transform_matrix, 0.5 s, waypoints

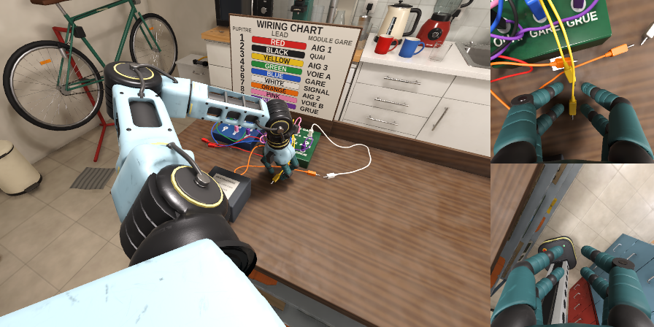R 396 -285 195, 0 0 -100, -23 -97 0, 25, tips 19 -20 131, 19 20 131, -19 20 131, -19 -20 131. L 388 489 32, 22 10 -97, 41 -91 0, 24, tips 18 20 131, 19 -20 131, -19 -21 131, -19 20 131. Base. Head 66 44. Camera 86 76 534, 29 66 -69, 92 -40 0
right matrix: 0.974 -0.228 0.000 0.396 -0.228 -0.974 0.000 -0.285 0.000 0.000 -1.000 0.195; gripper: 0.025; thumb: 0.019 -0.020 0.131; index: 0.019 0.020 0.131; middle: -0.019 0.020 0.131; ring: -0.019 -0.020 0.131
left matrix: 0.883 0.414 0.223 0.388 0.402 -0.910 0.101 0.489 0.245 0.000 -0.970 0.032; gripper: 0.024; thumb: 0.018 0.020 0.131; index: 0.019 -0.020 0.131; middle: -0.019 -0.021 0.131; ring: -0.019 0.020 0.131
base: 0.000 0.000 0.000
head: 1.156 0.760

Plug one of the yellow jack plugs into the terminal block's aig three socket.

right matrix: 0.974 -0.228 -0.001 0.396 -0.228 -0.974 0.000 -0.285 -0.001 0.000 -1.000 0.195; thumb: 0.019 -0.021 0.131; index: 0.019 0.021 0.130; middle: -0.019 0.021 0.131; ring: -0.019 -0.021 0.131
left matrix: 0.882 0.415 0.225 0.390 0.402 -0.910 0.103 0.490 0.248 0.000 -0.969 0.023; gripper: 0.003; thumb: 0.018 0.010 0.131; index: 0.019 -0.008 0.131; middle: -0.019 -0.013 0.131; ring: -0.019 0.010 0.131
head: 1.154 0.760
